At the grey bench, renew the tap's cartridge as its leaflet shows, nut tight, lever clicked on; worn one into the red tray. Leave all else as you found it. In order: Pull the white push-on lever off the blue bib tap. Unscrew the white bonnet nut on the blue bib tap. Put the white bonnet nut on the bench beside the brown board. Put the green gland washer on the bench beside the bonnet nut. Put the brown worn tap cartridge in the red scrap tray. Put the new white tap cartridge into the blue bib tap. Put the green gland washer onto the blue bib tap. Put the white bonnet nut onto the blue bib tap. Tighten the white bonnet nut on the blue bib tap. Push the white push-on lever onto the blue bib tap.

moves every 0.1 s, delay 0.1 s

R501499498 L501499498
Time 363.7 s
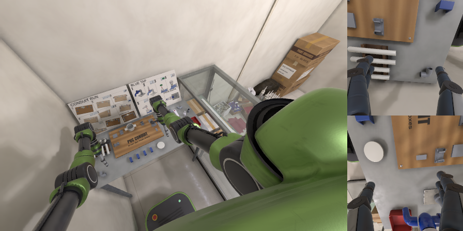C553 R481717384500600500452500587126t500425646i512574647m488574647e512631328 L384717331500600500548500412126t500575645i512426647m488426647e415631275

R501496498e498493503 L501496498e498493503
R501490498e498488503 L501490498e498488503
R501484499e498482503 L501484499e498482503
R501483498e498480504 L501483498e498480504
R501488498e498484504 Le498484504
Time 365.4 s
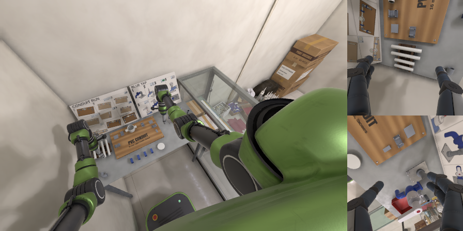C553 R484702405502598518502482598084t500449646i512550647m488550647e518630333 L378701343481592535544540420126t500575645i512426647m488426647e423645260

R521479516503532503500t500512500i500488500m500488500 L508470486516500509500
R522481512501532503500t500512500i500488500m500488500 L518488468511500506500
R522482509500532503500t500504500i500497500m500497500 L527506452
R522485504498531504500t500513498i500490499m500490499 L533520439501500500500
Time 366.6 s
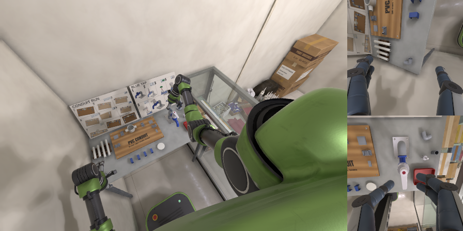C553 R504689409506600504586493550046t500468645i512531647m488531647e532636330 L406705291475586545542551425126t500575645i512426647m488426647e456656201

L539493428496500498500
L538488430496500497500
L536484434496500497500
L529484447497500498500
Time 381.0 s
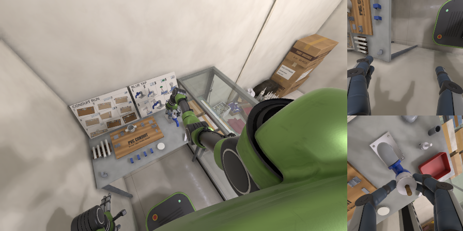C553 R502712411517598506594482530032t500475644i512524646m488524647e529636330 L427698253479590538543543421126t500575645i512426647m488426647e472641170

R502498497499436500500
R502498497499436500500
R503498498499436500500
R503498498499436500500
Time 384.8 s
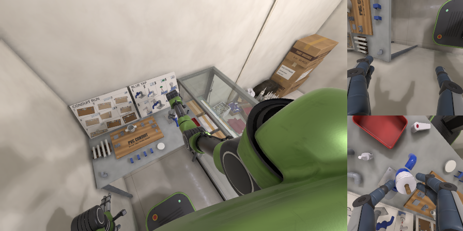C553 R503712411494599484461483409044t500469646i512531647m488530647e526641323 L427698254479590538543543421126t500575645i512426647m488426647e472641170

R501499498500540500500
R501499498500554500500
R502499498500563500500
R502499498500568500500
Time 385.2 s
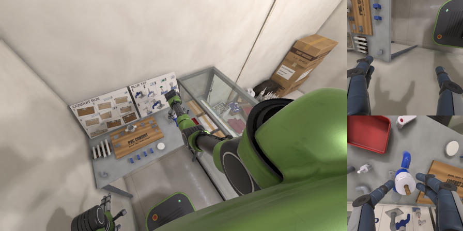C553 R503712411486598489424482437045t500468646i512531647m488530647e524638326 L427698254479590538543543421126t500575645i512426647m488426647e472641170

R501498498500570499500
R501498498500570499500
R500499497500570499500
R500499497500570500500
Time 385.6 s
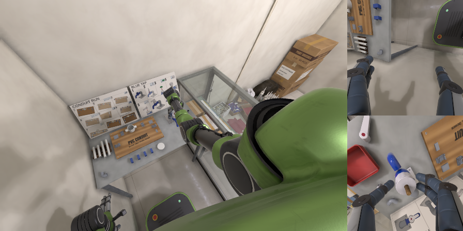C553 R503712411483598503403483514045t500468646i512531647m488530647e522632333 L427698253479590538543543421126t500575645i512426647m488426647e472641170

R500499497499571500500
R500498498499571500500
R499498498499570500500
R499498498500570500500
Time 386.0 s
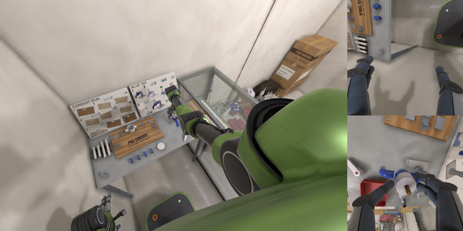C553 R502712410491598515447483583045t500468646i512531647m488530647e523627338 L427698253479590538543543421126t500575645i512426647m488426647e472641170

R499498499500570500500
R499499498500570500500
R499499499500570501500
R500500499500570501500
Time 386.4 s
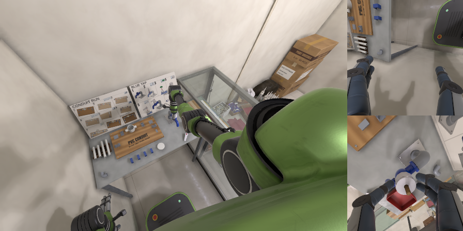C553 R502711410506598517527482595045t500468646i512531647m488530647e526629337 L427698253479590538543543421126t500575645i512426647m488426647e472641170

R500499500500571501500
R499499500500571501500
R499499500500571501500
R500500500500568501500
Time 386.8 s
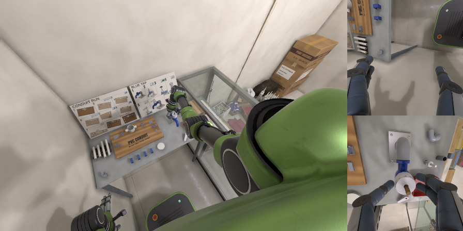C553 R502711411517598505593483532045t500468646i512531647m488530647e529635331 L427698253479590538543543421126t500575645i512426647m488426647e472641170

R500499500500564500500
R500499500501555500500
R500499500501542500500
R500499499501527500500
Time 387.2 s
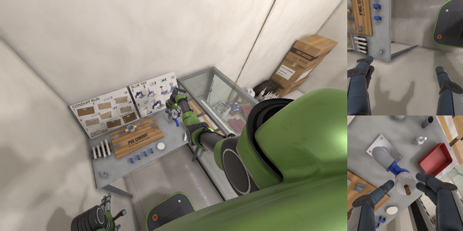C553 R502712411516599493592483465045t500468646i512531647m488530647e530640326 L427698253479590538543543421126t500575645i512426647m488426647e472641170

R500499499
hold
hold
hold
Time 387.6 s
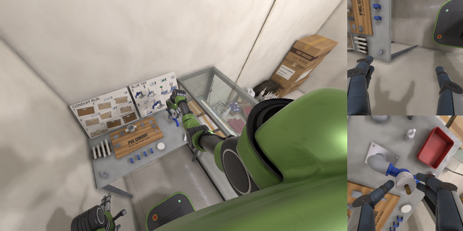C553 R502712411515599492587483454045t500468646i512531647m488530647e530641325 L427698253479590538543543421126t500575645i512426647m488426647e472641170

Rt500504500i500495500m500495500
Rt500505500i500494500m500494500
Rt500505500
Rt500505500i500494500m500494500
Rt500501500i500494500m500498500
Rt500511497i500491498m500492498
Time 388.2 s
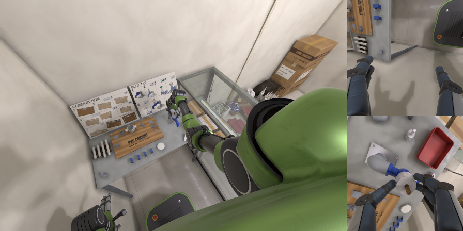C553 R502712411515599492587483455035t500473646i512524647m488525647e530641325 L427698254479590538543543421126t500575645i512426647m488426647e472641170

Rt500522492i500484494m500483494
Rt500530486i500477491m500476491
R500499499500499500500t500529487
R500498499500492500500t500529487i500476491
R500498498500483500500t500528488m500476491
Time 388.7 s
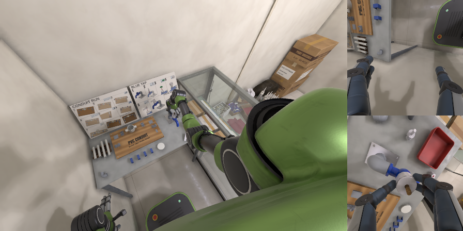C553 R502712411515599493590483459031t500475644i512524647m488524646e530640324 L427698253479590538543543421126t500575645i512426647m488426647e472641170

R500498498500468500500
R500498497500455500500
R501498497500444500500
R501498497500439500500
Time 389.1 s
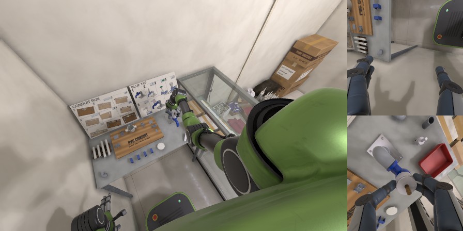C553 R502712411517598500598483502031t500475644i512524647m488524646e530638328 L427698253479590538543543421126t500575645i512426647m488426647e472641170

R501498497500437500500
R502498497499436500500
R502498498499436500500
R502498498499436500500
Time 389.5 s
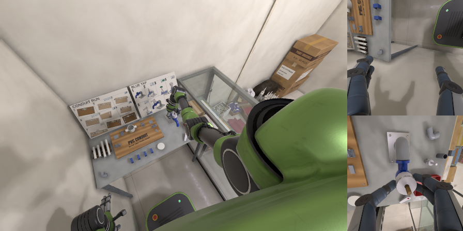C553 R502712410512598512569483570031t500475644i512524647m488524646e528632334 L427698253479590538543543421126t500575645i512426647m488426647e472641170

R502498498500436500500
R502498498500436500500
R502498499500436499500
R502498499500436499500
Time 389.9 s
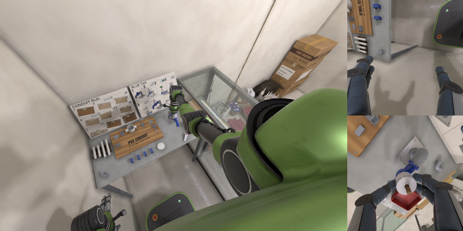C553 R502712410499598517501483598031t500475644i512524647m488524646e525628338 L427698253479590538543543421126t500575645i512426647m488426647e472641170

R502498500500436499500
R502498500500436499500
R502498500500436499500
R502498500500436499500
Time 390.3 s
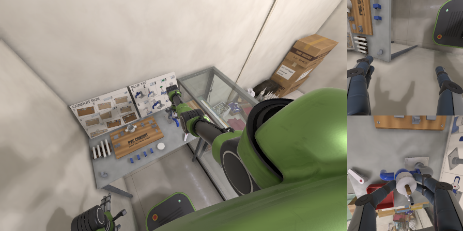C553 R503712410488599512432483571031t500475644i512524647m488524646e522628337 L427698253479590538543543421126t500575645i512426647m488426647e472641170

R501498501501437500500
R501498501501437500500
R500498501501436500500
R500498501501436499500
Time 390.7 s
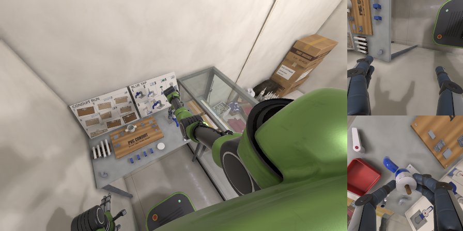C553 R503711411482598501402482504031t500475644i512524647m488524646e523634331 L427698253479590538543543421126t500575645i512426647m488426647e472641170

R500498500500436500500
R499498500500437500500
R499498500500439500500
R499498500501442500500
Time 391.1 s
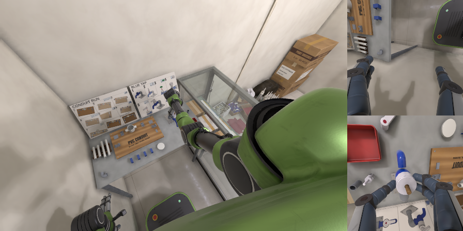C553 R503711411487598488427482434031t500475644i512524647m488524646e524639325 L427698253479590538543543421126t500575645i512426647m488426647e472641170

R499498499501453500500
R500498499501466501500
R500498499501481501500
hold
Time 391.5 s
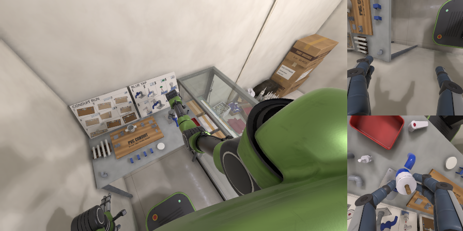C553 R503711411494599484464483408031t500475644i512524647m488524646e526641322 L427698253479590538543543421126t500575645i512426647m488426647e472641170

R500498499500498500500
hold
hold
Rt500521493i500481494m500482494
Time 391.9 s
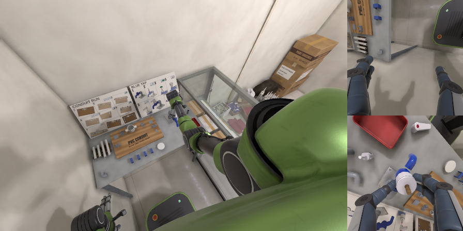C553 R502711411494599484466483408036t500473645i512526647m488526647e526641322 L427698253479590538543543421126t500575645i512426647m488426647e472641170

Rt500507498i500493498m500494498
Rt500499500i500501500m500501500
Rt500498500i500502500m500502500
Rt500497500i500503500m500503500
Rt500497500i500504500m500504500
Rt500497500
Rt500499500i500504500m500503500
R500499498500501500500t500499501i500502500
R501499498500508500500
R501499498500518500500t500499501
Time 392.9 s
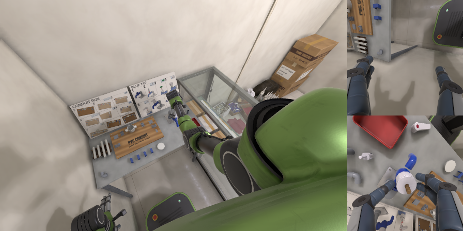C553 R502711411494599484465483408043t500470645i512531647m488530647e526641322 L427698253479590538543543421126t500575645i512426647m488426647e472641170

R501500498500533500500t500499500
R501500498500547500500
R501499498500559500500
R502499498500566499500
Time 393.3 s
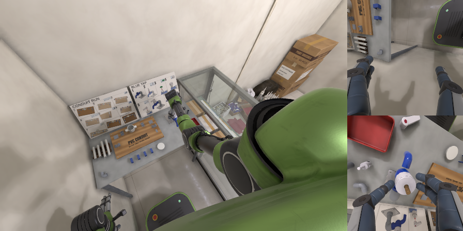C553 R503711411487598488431482430045t500469646i512531647m488530647e525639325 L427698254479590538543543421126t500575645i512426647m488426647e472641170

R501498498500569499500
R501499497500570499500
R500498497500570499500
R501499497500571500500
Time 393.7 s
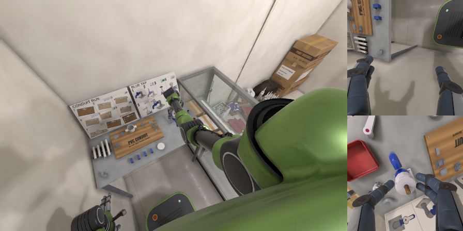C553 R503711411483598501402483504045t500469645i512531647m488530647e522633332 L427698253479590538543543421126t500575645i512426647m488426647e472641170

R500498498499571500500
R500499498499570500500
R499498498499570500500
R499499498500570500500
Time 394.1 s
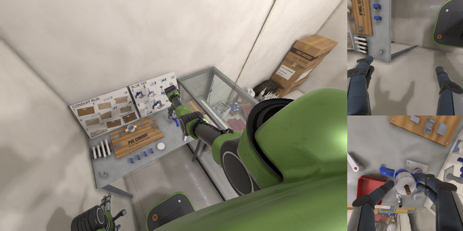C553 R502711411489598514438483577045t500469645i512531647m488530647e522627338 L427698253479590538543543421126t500575645i512426647m488426647e472641170

R500499498500570500500
R500498499500570500500
R499499499500570501500
R499499499500571501500
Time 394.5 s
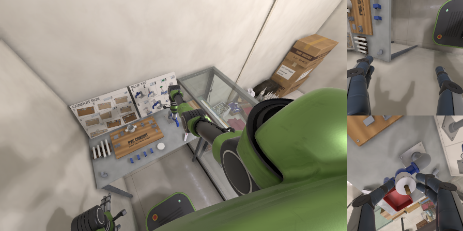C553 R502711411504598517517482597045t500469645i512531647m488530647e525628338 L427698253479590538543543421126t500575645i512426647m488426647e472641170

R499499499500571501500
R499499499500571501500
R499499499500570501500
R500499500500569501500
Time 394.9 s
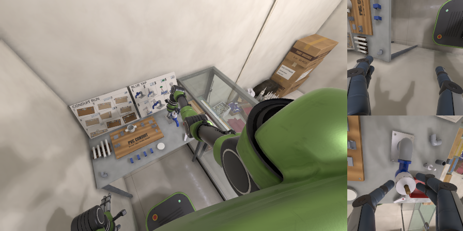C553 R502711411515598509584482551045t500469645i512531647m488530647e529635332 L427698253479590538543543421126t500575645i512426647m488426647e472641170

R500499500500566501500
R500499500500561500500
R500500500501549500500
R500499500501535500500
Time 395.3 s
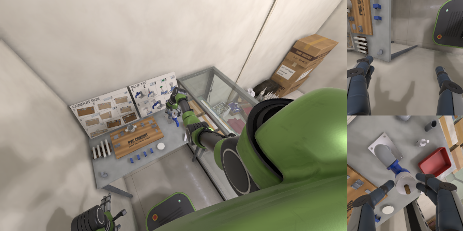C553 R502711411517598495596483476045t500469645i512531647m488530647e530639326 L427698253479590538543543421126t500575645i512426647m488426647e472641170

R500499499501519500500
hold
hold
hold
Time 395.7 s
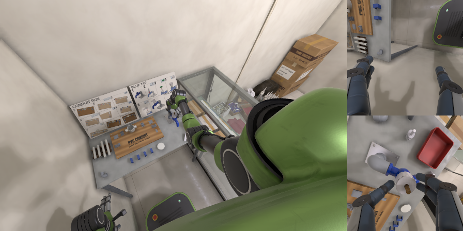C553 R502711411515599492587483454045t500469645i512531647m488530647e530641324 L427698254479590538543543421126t500575645i512426647m488426647e472641170

R500499499500500500500t500504500i500495500m500495500
Rt500505500i500494500
Rt500505500m500495500
Rt500505500i500494500m500495500
Rt500499500i500494500m500495500
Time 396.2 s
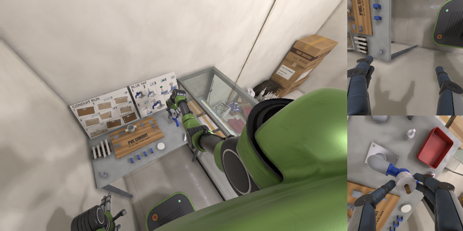C553 R502711411515599492587483454035t500472646i512524648m488525647e530641325 L427698254479590538543543421126t500575645i512426647m488426647e472641170

Rt500506499i500495499m500496499
Rt500517494i500487495m500488496
Rt500528489i500479492m500480493
R500499499500499500500t500530487i500477491m500478492
R500499499500492500500t500530487i500477491m500477492
R500498499501483500500t500529488i500476491
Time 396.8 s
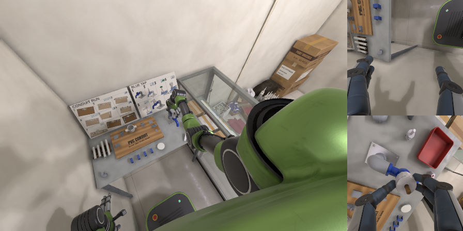C553 R502711411515599492588483455032t500475645i512524647m488524646e530640324 L427698253479590538543543421126t500575645i512426647m488426647e472641170

R500498498500468500500
R500498498500454500500
R501498497500444500500
R501498497500439500500
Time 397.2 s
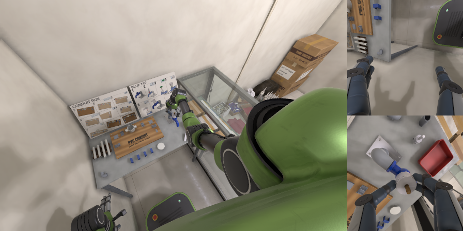C553 R502711411517598500598483502032t500475645i512524647m488524646e530638328 L427698253479590538543543421126t500575645i512426647m488426647e472641170

R501498497500437500500
R501498498499436500500
R502498498499436500500
R502498498499436500500
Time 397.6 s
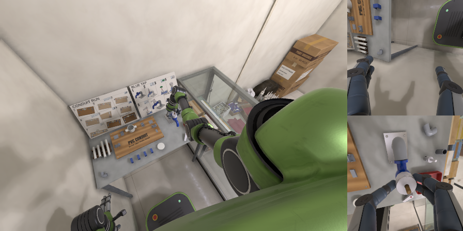C553 R502711410513598511576483563031t500475645i512524647m488524646e528632335 L427698253479590538543543421126t500575645i512426647m488426647e472641170

R502498498500436500500
R502498498500436500500
R502498499500436499500
R502498499500436499500
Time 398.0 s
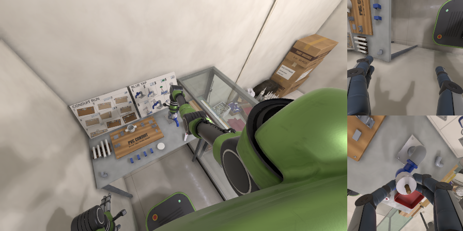C553 R502711410501598517510483598031t500475645i512524647m488524646e525628338 L427698253479590538543543421126t500575645i512426647m488426647e472641170

R502498500500436499500
R502498500500436499500
R502498500500436499500
R501498500501436499500
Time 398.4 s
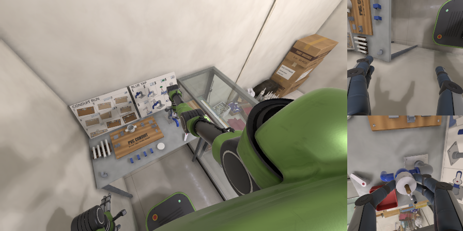C553 R503711410489599513439483577031t500475645i512524647m488524646e522628337 L427698253479590538543543421126t500575645i512426647m488426647e472641170

R501498500501436499500
R501498500501436499500
R500498500501436500500
R500498500501436500500
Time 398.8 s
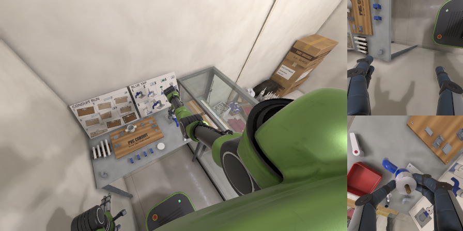C553 R503711411483599502402483513031t500475645i512524647m488524646e522634331 L427698253479590538543543421126t500575645i512426647m488426647e472641170

R500498500501436500500
R499498500501437500500
R499498500501438500500
R499498500501442500500
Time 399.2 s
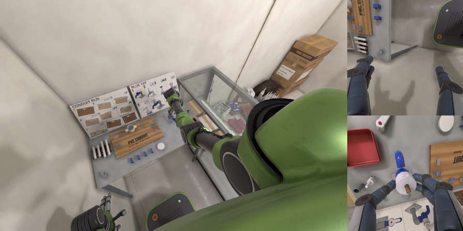C553 R503711411486598489421483441031t500475645i512524647m488524646e525639325 L427698253479590538543543421126t500575645i512426647m488426647e472641170

R499498499501453500500
R500498499501466501500
R500499499501481501500
hold
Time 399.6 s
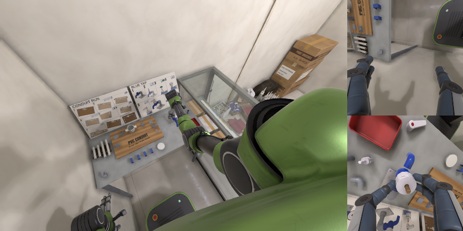C553 R503711411494599484462483409031t500475645i512524647m488524646e526641322 L427698253479590538543543421126t500575645i512426647m488426647e472641170

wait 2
Rt500522492i500482494m500482494
Rt500507498i500494498m500494498
Rt500499500i500501500m500501500
Rt500498500i500502500m500502500
Rt500497500i500503500m500503500
